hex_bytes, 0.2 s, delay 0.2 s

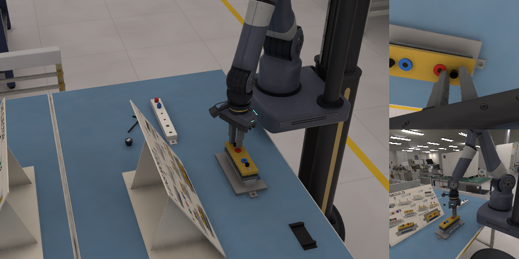R 139 1024 1372, -1 100 0, -70 -1 72, 19. Base. Camera 1910, 1 58 81, 100 -1 0

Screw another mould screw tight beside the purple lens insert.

8008008008007FC7F5D47800800800
